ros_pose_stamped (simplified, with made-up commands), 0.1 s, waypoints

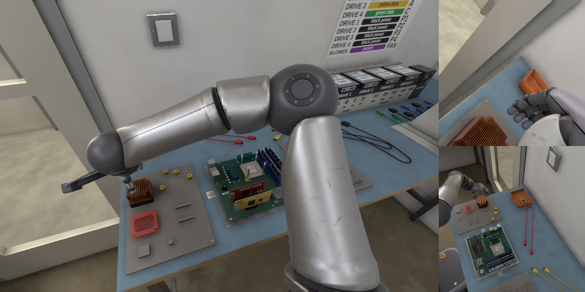R 509 -10 75, 0 0 -100, 99 -15 0, 58, tips 13 4 105, 18 75 105, 3 75 105, -11 75 102. Base. Head -30 42. Camera 123 -43 476, 64 -37 -67, -50 -87 0
pose: {position: {x: 0.5094, y: -0.0096, z: 0.0754}, orientation: {x: -0.759, y: -0.652, z: 0.000, w: 0.002}}
gripper: {position: 0.0585}
thumb: {thumb_x: 0.0126, thumb_y: 0.0036, thumb_z: 0.1047}
index: {index_x: 0.0175, index_y: 0.0745, index_z: 0.1053}
middle: {middle_x: 0.0034, middle_y: 0.0749, middle_z: 0.1052}
ring: {ring_x: -0.0108, ring_y: 0.0749, ring_z: 0.1023}
base: {forward: 0.0000, left: 0.0000, turn_left: 0.000}
head: {pan: -0.525, tilt: 0.732}

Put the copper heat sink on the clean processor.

pose: {position: {x: 0.5095, y: -0.0095, z: 0.0721}, orientation: {x: -0.759, y: -0.652, z: 0.000, w: 0.002}}
gripper: {position: 0.0608}
thumb: {thumb_x: 0.0126, thumb_y: 0.0011, thumb_z: 0.1047}
index: {index_x: 0.0175, index_y: 0.0770, index_z: 0.1054}
middle: {middle_x: 0.0034, middle_y: 0.0774, middle_z: 0.1052}
ring: {ring_x: -0.0108, ring_y: 0.0775, ring_z: 0.1023}
base: {forward: 0.0006, left: 0.0005, turn_left: -0.001}
head: {pan: -0.527, tilt: 0.732}
